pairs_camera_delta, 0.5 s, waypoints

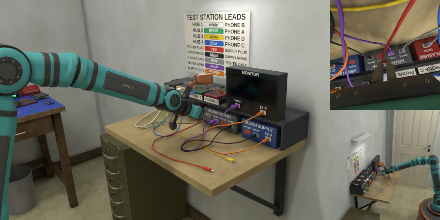R 167 31 1280, 71 31 63, -59 -23 78, 10. Camera 535, -7 -94 -33

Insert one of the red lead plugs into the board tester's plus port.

position x=+36 y=+29 z=+9 rotation rx=+0.2 ry=+0.1 rz=-0.3 grip=-10
